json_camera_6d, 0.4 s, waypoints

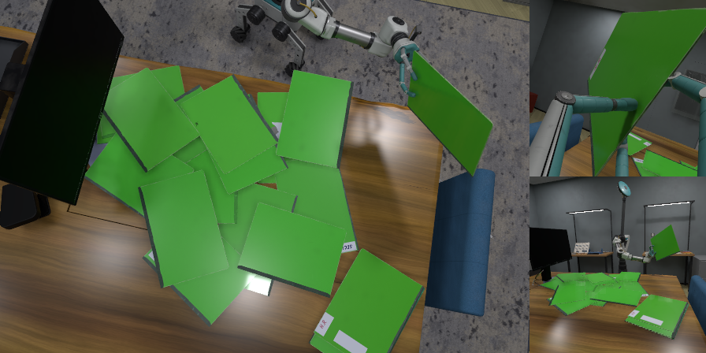R 499 -293 1236, 13 80 -59, -97 24 10, 62, tips 0 22 184, 34 29 200, -35 29 200. Base. Camera 1418, 1 -25 -97
{"arm": {"position": [0.499, -0.293, 1.236], "rotation": [-0.224, -0.552, -0.803, -0.965, 0.239, 0.104], "gripper": 0.062, "thumb": [0.000, 0.022, 0.184], "index": [0.034, 0.029, 0.200], "middle": [-0.035, 0.029, 0.200]}, "base": [0.000, 0.000, 0.000]}

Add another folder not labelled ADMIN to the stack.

{"arm": {"position": [0.441, -0.260, 1.261], "rotation": [-0.566, -0.409, -0.716, -0.824, 0.292, 0.485], "gripper": 0.062, "thumb": [0.000, 0.034, 0.175], "index": [0.033, 0.020, 0.199], "middle": [-0.033, 0.019, 0.200]}, "base": [0.000, 0.000, 0.000]}
